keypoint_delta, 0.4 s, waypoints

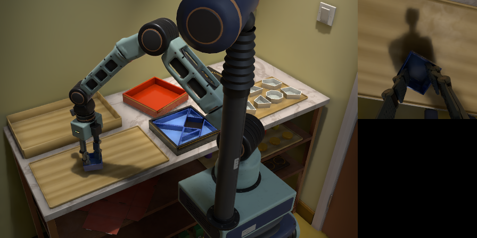R -308 956 1105, 0 100 0, 52 0 85, 43. Base. Camera 1830, 0 58 82, 100 -1 0

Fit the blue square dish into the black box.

R560459541496500501503500496 B500500500
